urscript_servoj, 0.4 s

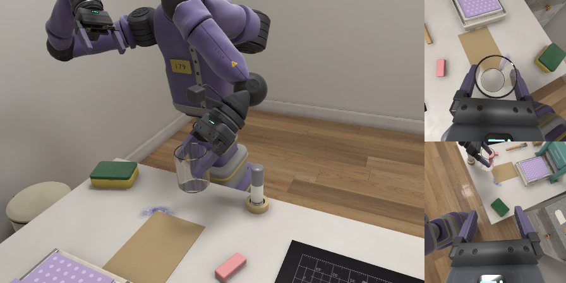R joints 80 52 -28 133 -83 84 0, 327 -71 284, 40 66 -64, 92 -32 25, 68. L joints 129 -18 137 119 125 80 -138, 439 193 117, 69 -40 -60, -50 -86 0, 61. Torso joints 252. Camera 884 492 459, -76 -42 -49, -46 89 -6
servoj([1.4031, 0.9079, -0.4940, 2.3152, -1.4448, 1.4683, 0.0075]) # right
rq_move(0) # right
servoj([2.2496, -0.3147, 2.3855, 2.0790, 2.1850, 1.3948, -2.4036]) # left
rq_move(25) # left
set_torso([0.252])

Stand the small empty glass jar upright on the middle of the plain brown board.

servoj([1.4050, 0.9084, -0.4927, 2.3166, -1.4427, 1.4689, 0.0092]) # right
servoj([2.1393, -0.3030, 2.3886, 1.6551, 2.1935, 1.1712, -2.1148]) # left
rq_move(63) # left
